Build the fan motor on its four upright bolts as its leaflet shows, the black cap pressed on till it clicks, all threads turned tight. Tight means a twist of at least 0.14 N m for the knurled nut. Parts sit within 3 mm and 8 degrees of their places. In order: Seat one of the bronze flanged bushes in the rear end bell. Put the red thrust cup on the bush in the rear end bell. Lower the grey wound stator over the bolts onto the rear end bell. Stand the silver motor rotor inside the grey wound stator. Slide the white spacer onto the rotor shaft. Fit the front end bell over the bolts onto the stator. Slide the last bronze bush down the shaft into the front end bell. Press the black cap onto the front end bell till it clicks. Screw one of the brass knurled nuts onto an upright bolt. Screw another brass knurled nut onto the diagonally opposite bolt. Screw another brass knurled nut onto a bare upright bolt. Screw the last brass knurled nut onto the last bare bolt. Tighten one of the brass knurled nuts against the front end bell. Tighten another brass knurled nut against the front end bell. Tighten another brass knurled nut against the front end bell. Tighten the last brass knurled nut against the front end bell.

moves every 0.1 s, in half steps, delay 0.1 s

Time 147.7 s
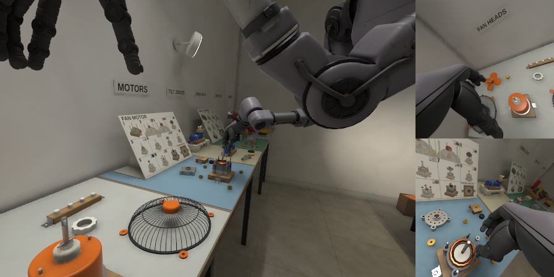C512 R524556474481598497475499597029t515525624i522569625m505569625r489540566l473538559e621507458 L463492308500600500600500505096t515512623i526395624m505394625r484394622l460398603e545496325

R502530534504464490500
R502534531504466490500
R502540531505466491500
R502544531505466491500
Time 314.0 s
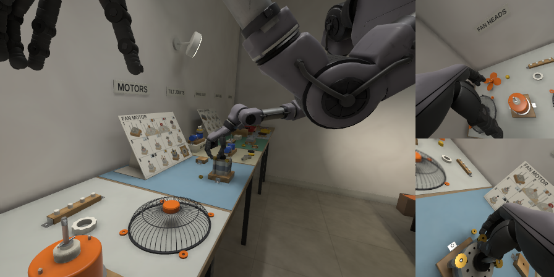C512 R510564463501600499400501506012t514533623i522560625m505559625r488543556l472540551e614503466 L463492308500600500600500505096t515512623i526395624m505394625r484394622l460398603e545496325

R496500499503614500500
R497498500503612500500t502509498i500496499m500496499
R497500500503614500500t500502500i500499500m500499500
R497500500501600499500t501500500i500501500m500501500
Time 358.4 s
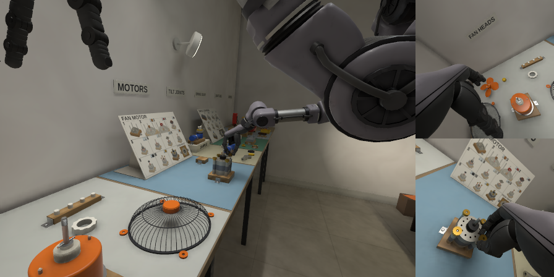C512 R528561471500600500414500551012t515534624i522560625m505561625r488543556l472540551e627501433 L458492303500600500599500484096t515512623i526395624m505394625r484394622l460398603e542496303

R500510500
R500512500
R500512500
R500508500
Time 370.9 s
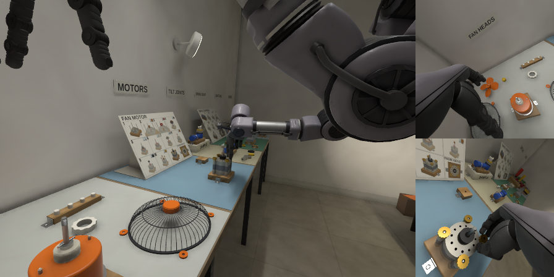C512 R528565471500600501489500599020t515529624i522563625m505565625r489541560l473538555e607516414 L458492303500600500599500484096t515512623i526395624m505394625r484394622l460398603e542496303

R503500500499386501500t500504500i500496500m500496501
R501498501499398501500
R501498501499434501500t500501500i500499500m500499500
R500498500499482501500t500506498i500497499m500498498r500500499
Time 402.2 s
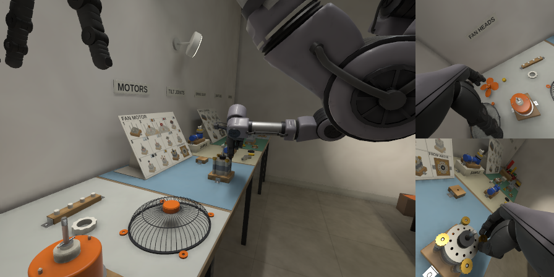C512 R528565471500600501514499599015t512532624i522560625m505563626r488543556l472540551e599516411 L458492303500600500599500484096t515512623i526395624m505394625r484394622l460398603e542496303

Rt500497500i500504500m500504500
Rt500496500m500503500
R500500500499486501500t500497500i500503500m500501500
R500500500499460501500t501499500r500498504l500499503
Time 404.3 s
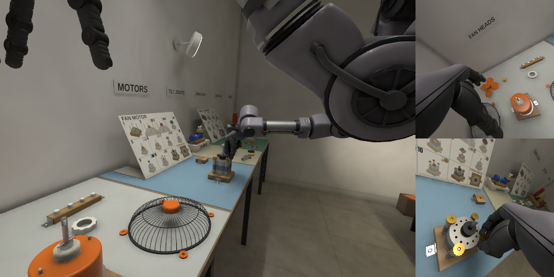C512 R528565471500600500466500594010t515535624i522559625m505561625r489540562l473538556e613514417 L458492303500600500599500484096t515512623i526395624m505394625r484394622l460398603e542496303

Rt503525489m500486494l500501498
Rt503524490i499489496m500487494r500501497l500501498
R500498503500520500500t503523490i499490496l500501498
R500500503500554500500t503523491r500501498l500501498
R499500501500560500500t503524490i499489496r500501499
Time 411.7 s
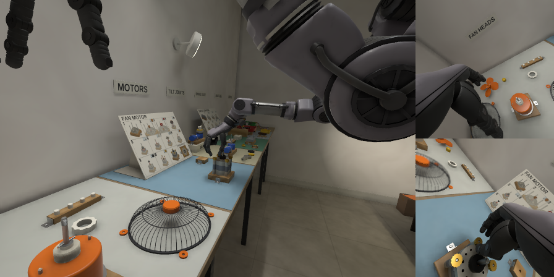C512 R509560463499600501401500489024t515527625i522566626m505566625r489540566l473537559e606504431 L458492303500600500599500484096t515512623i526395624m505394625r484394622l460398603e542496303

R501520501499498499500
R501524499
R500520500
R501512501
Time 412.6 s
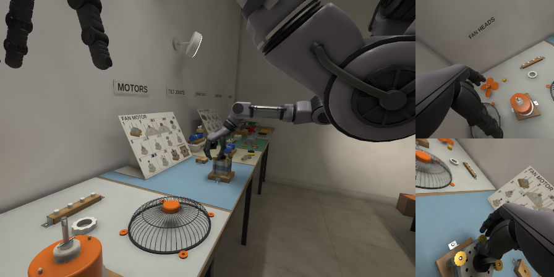C512 R510565463500600500401500488021t516530624i522565626m505565625r489540566l473537559e604505430 L458492303500600500599500484096t515512623i526395624m505394625r484394622l460398603e542496303

Ri500495500m500495500
Rt500507498i500496499m500497499
Rt502521493i499490496m500491496r500500498l500500498
Rt504532485i499484493m500487492r500500497
Rt504529487i499485494m500488493l500500497
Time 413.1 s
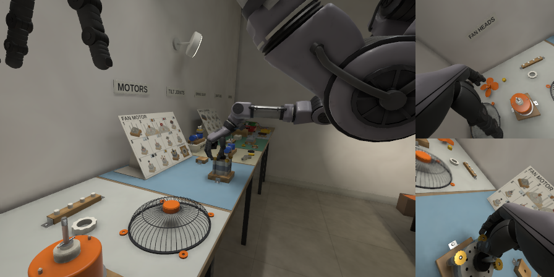C512 R510565463500600500401500488012t515533624i522560626m505560625r489540566l473537559e604505430 L458492303500600500599500484096t515512623i526395624m505394625r484394622l460398603e542496303

Rt504529488i499484494m500487494r500500497
Rt504530486i499483493m500486493r500500497l500500498
Rl500500498
Rt504529487i499484494m500487494r500500497l500500498
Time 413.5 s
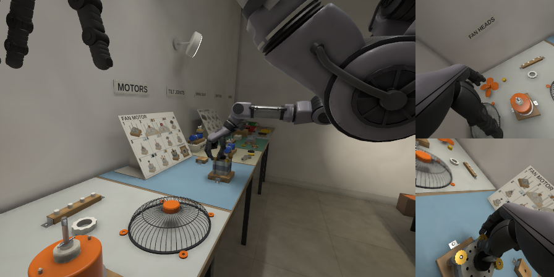C512 R510565463500600500401500488011t515534624i522560625m505560625r489540562l473537556e604505430 L458492303500600500599500484096t515512623i526395624m505394625r484394622l460398603e542496303

Rt503528488l500500498
R497498500500520500500t503527489i499485495m500488495r500501497l500501498
R497500500500556500500t503526489l500501498
R497498500500560500500t504525490i499486495r500501498
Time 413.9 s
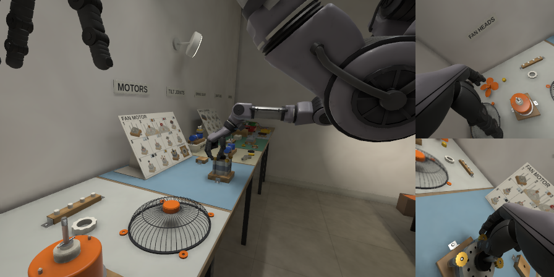C512 R510565463500600500400500500011t514534624i522560626m505560625r488541558l473538553e605506429 L458492303500600500599500484096t515512623i526395624m505394625r484394622l460398603e542496303

R499498501501532501500t504524490i499488495m500489495r500501499l500501499
Rt506522492i499490496m500489495r500501499l500501499
Rt506521493i499491497m500490496r500502499
Rl500501499
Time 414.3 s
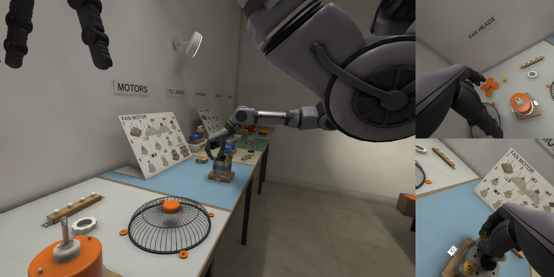C512 R510565463500600500402500521011t513534624i521558625m505561625r488542556l473539552e607509425 L458492303500600500599500484096t515512623i526395624m505394625r484394622l460398603e542496303

R500500503500510500500t506520493l500501499
R500500503500526500500t506520493i499491497m500491496
R499500501501528499500t506519493i499492497
R499500501501516499500
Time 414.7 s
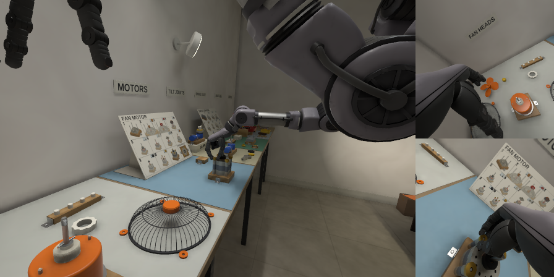C512 R510565463500600500405500532011t514534624i521559625m505561625r488543556l472540551e607510423 L458492303500600500599500484096t515512623i526395624m505394625r484394622l460398603e542496303

hold
Rt506521493i499491497m500490496
Rt506523491m500490495
Rt503512497i500495499m500495498
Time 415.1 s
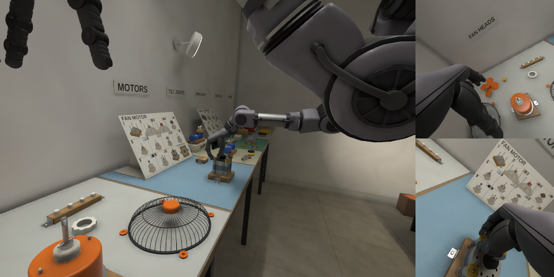C512 R509565463500600500407500536011t515534624i521558625m505560625r488543556l472540551e606511422 L458492303500600500599500484096t515512623i526395624m505394625r484394622l460398603e542496303

Rt499500500i500500499m500500501
Rt499499500i500501500m500501500
hold
Rt501500499i500501500m500501499
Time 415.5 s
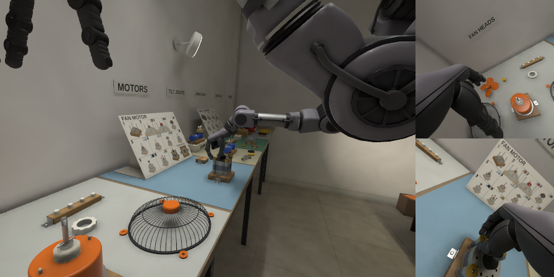C512 R509565463500600500407500536015t514531625i522560626m505562626r488543556l472540551e606511422 L458492303500600500599500484096t515512623i526395624m505394625r484394622l460398603e542496303

R501500501t501500500i500501500m500501500
Rt500496500i500504500m500504500
Rt500496500i500504500
Rt500497500m500502500
Rt501500500i500502500r500498504l500499503
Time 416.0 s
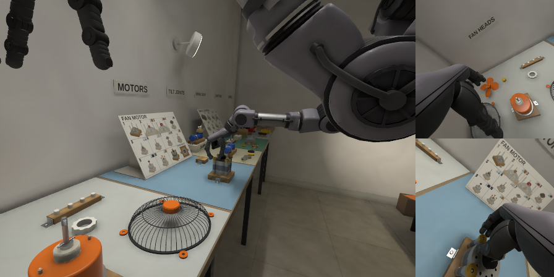C512 R510565463500600500407500536022t514528625i522564626m505565625r488543556l472540551e607511422 L458492303500600500599500484096t515512623i526395624m505394625r484394622l460398603e542496303

R500500500500486500500r500499505l500499504
R500500500500460500500r500499505l500499504
R501500501500442500500r500499505l500499505
R501500501499436501500r500499504
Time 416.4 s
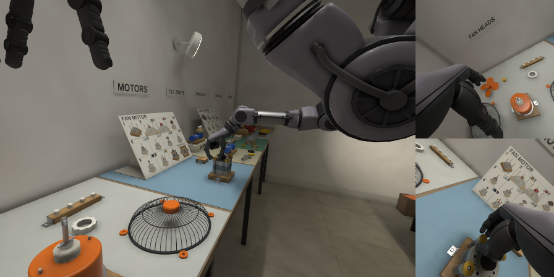C512 R510565463500600500401500517022t515528625i522565626m505565625r488542561l473539555e607510424 L458492303500600500599500484096t515512623i526395624m505394625r484394622l460398603e542496303

R500498500499450501500r500499503l500499503
R500498500500474500500
R500500500499492499500
Rt499500500
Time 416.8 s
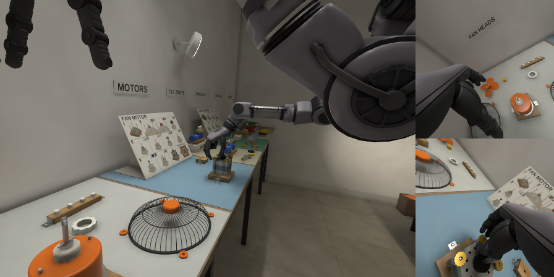C512 R510565463500600500401500488022t516529625i522565626m505565625r489540565l473538558e604505430 L458492303500600500599500484096t515512623i526395624m505394625r484394622l460398603e542496303

Rt499503500i500496500m500496500r500500502l500500501
Rt499505500i499494500m500495500
Rt500505500m500495500
Rt500503500i500495500m500495500
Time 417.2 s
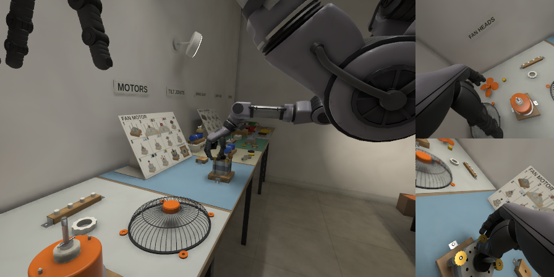C512 R510565463500600500401500488015t515532625i522561626m505562626r489540566l473538559e604505430 L458492303500600500599500484096t515512623i526395624m505394625r484394622l460398603e542496303

Rt502516495i499492497m500493497r500500498l500500499
Rt503530487i499486494m500487493r500500497l500500497
Rt504533484i499485493m500486492
Rt503529487i499487494m500487493r500500497
Rt503529487i499485494m500485493r500500497l500500498
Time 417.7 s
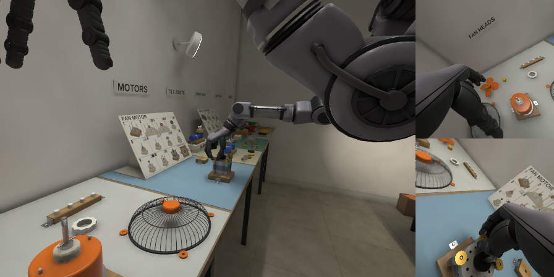C512 R510565463500600500401500488010t515534624i522559625m505560625r489540564l473538557e604505430 L458492303500600500599500484096t515512623i526395624m505394625r484394622l460398603e542496303

Rl500500498
Rr500500497l500500498
R499498501500520500500t503527488i499486495m500486493l500501498
R499500501500556500500t503526489i499487496m500487494r500501497l500501498
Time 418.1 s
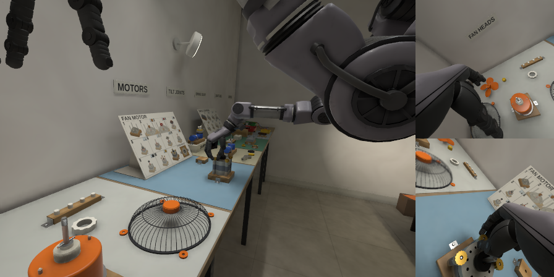C512 R510565463500600500401500488010t515534624i521559625m505560625r489540561l473538555e604505430 L458492303500600500599500484096t515512623i526395624m505394625r484394622l460398603e542496303

R499500501501560501500r500501497l500501498
R499498501501532501500t505525490i499489496l500501498
Rt507524491i499490496m500487494r500501498
Rt507523491i499491496l500501499
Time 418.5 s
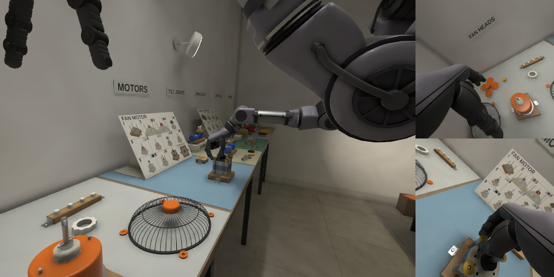C512 R510565462500600499402500521010t511534624i521557625m505561625r488541557l473539552e607509425 L458492303500600500599500484096t515512623i526395624m505394625r484394622l460398603e542496303

Rt506522492i499492497m500488495r500501499l500501499
R500500506501514499500t505521493
R500500506501538499500t505523491m500487494
R500500503501542499500
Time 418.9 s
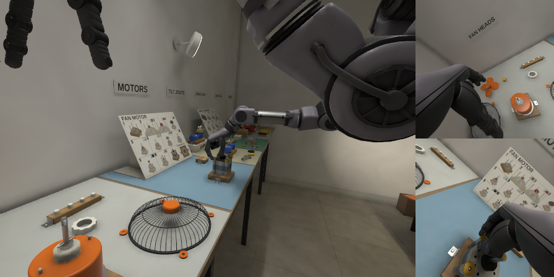C512 R509565463500600500403500525011t514534624i521558625m505561625r488543556l472540551e607510424 L458492303500600500599500484096t515512623i526395624m505394625r484394622l460398603e542496303

R500500503500524500500
hold
hold
R502498504501500499500
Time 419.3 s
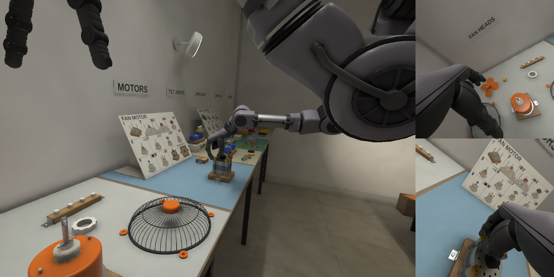C512 R509565462500600499410500543010t513534624i521557625m505561625r488543556l472540551e606512420 L458492303500600500599500484096t515512623i526395624m505394625r484394622l460398603e542496303

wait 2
Rt503512496i500496498m500493497
Rt500501500i500500501m500499500
Rt500499500i500501500m500501500
R502500504
Rt500500499i500500499m500501499
Rt500500499i500501500m500501500
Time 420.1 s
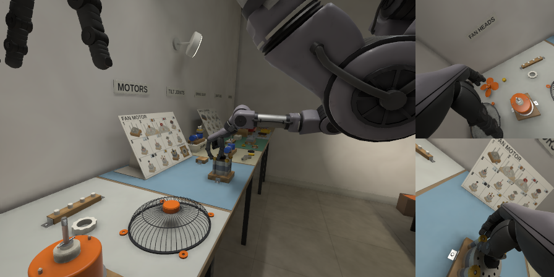C512 R509565463500600500410500543014t513531624i522559626m505562626r488543556l472540551e606512420 L458492303500600500599500484096t515512623i526395624m505394625r484394622l460398603e542496303

Rt500496500i500505500m500505500r500500501
Rt501495500i501507500m500504500r500498505l500499504
Rt502496501i501506500r500497506l501497505
Rt501499500i500503500r500498507l501498506
Rt501501500r500499505l500499505
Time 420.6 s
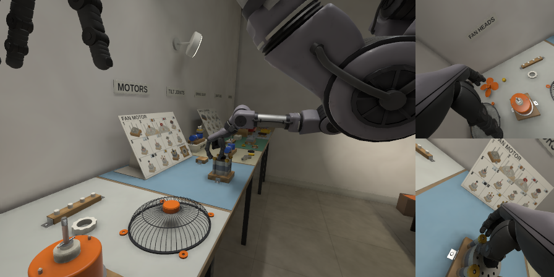C512 R510565463500600500410500543025t514527624i522566625m505566625r489541560l473539554e606512420 L458492303500600500599500484096t515512623i526395624m505394625r484394622l460398603e542496303

Ri500499500r500500504
Rl500500502
hold
hold
R500480500500498500500
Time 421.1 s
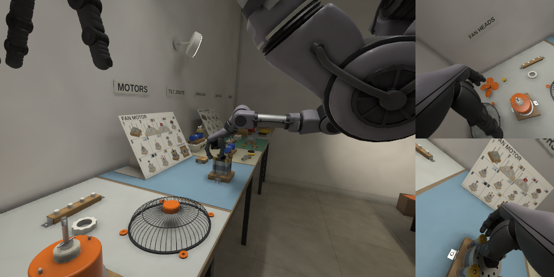C512 R510565463500600500410500543024t515528624i522566625m505567625r489540566l473538559e606512420 L458492303500600500599500484096t515512623i526395624m505394625r484394622l460398603e542496303

R500464500500496500500
R503464500500486500500
R505474497500472500500
R510482498500466500500
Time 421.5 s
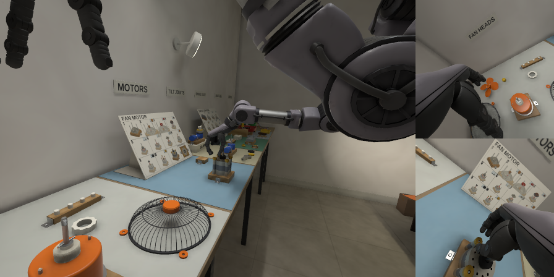C512 R510559463500600500408500539024t515528624i522566625m505567625r489540566l473538559e608510424 L458492303500600500599500484096t515512623i526395624m505394625r484394622l460398603e542496303

R510486498500464500500
R508488497499462501500
R507490498497462500500
R508490500499462499500
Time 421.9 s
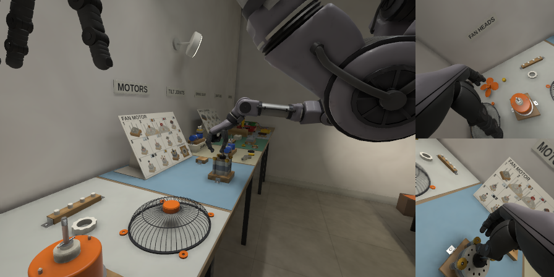C512 R511556462500600500401500513024t515528624i522566625m505567625r489540566l473538559e611505431 L458492303500600500599500484096t515512623i526395624m505394625r484394622l460398603e542496303

R507490498500464500500
R508490497500464500500
R510492498500464500500
R508494500499464501500
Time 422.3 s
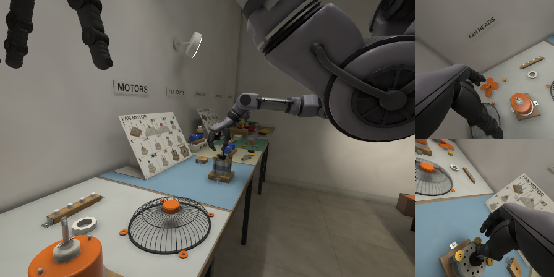C512 R513554462500600500401500484024t515528624i522566625m505567625r489540566l473538559e611500436 L458492303500600500599500484096t515512623i526395624m505394625r484394622l460398603e542496303

R507496498499464499500
R508498497499464499500
R507500495500464500500
R510502498500464500500
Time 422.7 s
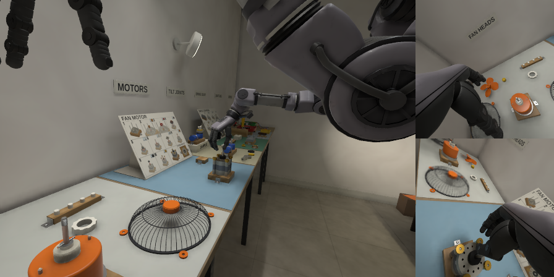C512 R515553461500600500409500458024t515528624i522566625m505567625r489540566l473538559e609496439 L458492303500600500599500484096t515512623i526395624m505394625r484394622l460398603e542496303

R507502498500464500500
R507502498500462500500
R508504497499462499500
R508506497499464499500
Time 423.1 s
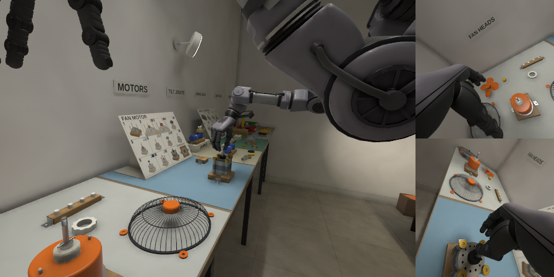C512 R517553461500600500424500435024t515528624i522566625m505567625r489540566l473538559e603496439 L458492303500600500599500484096t515512623i526395624m505394625r484394622l460398603e542496303

R508506500501464499500
R510506498501464499500
R508508497500464500500
R508508497500464500500
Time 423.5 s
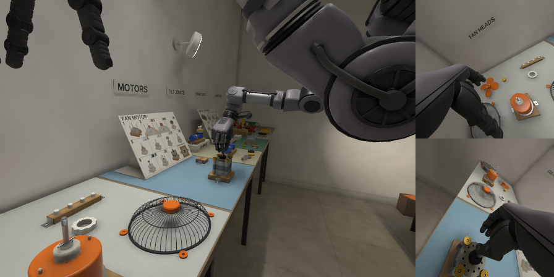C512 R519555460500600500442500418024t515528624i522566625m505567625r489540566l473538559e595496437 L458492303500600500599500484096t515512623i526395624m505394625r484394622l460398603e542496303

R507508498500464500500
R507508498500464500500
R508510497501464499500
R508510497501462499500
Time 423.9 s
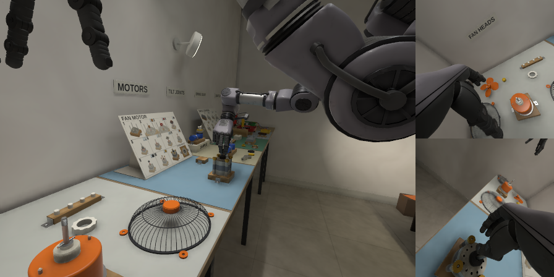C512 R520557460499600500470499405024t515528624i522566625m505567625r489540566l473538559e586495435 L458492303500600500599500484096t515512623i526395624m505394625r484394622l460398603e542496303

R508510497500462500500
R507510498500464500500
R507510498501468499500
R505508497500476497500
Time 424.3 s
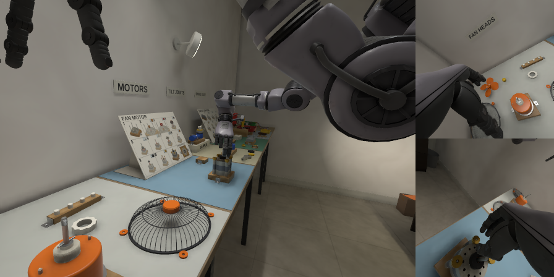C512 R522559459499600500498500400024t515528624i522566625m505567625r489540566l473538559e577494431 L458492303500600500599500484096t515512623i526395624m505394625r484394622l460398603e542496303

R503504497500484497500
R501502499500492500500
hold
hold
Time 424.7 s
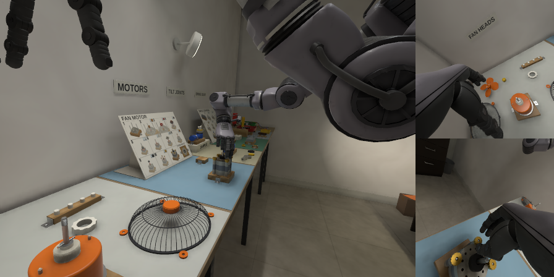C512 R523560458500600499511499401024t515528624i522566625m505567625r489540566l473538559e572492429 L458492303500600500599500484096t515512623i526395624m505394625r484394622l460398603e542496303

hold
hold
hold
R501510501
R500520503
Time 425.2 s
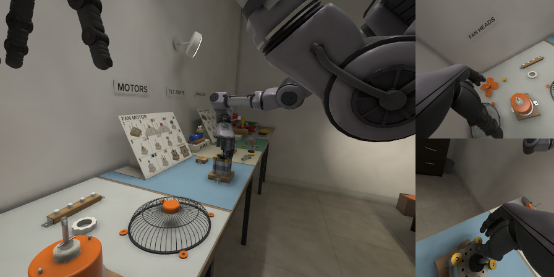C512 R523560458500600499511499401024t515528624i522566625m505567625r489540566l473538559e572493429 L458492303500600500599500484096t515512623i526395624m505394625r484394622l460398603e542496303

R499522499
R499520499503500500500
R500512500
Rt499498501
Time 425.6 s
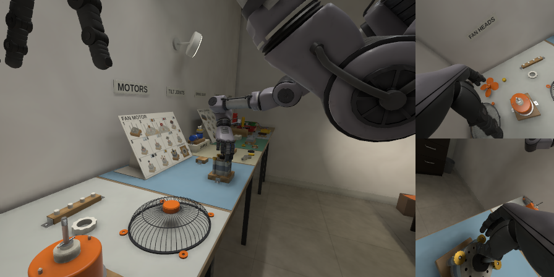C512 R523564459500600500511500401022t516529624i522566625m505567625r489540566l473538559e569491428 L458492303500600500599500484096t515512623i526395624m505394625r484394622l460398603e542496303

Rt499497501
Rt499498501i500498500m500498500
Rt499502500i500495500m500495500
Rt499504500
Rt499504500i500495500m500495500
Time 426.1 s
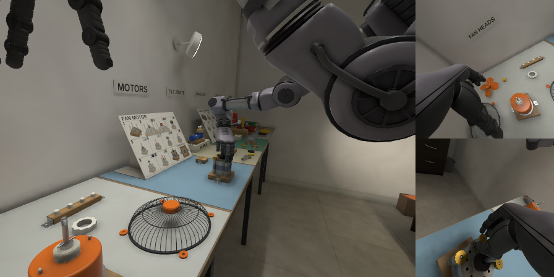C512 R523565459500600501511501401019t516530624i522564625m505565625r489540566l473538559e568491428 L458492303500600500599500484096t515512623i526395624m505394625r484394622l460398603e542496303

Rt500504500i500499500m500499500
R500500500t500506499i500496499m500497499
Rt502519493i499489496m500491496r500500498l500500498
Rt504530486i499483493m500485492r500500497
Rt504531485i499482493m500484492l500500497
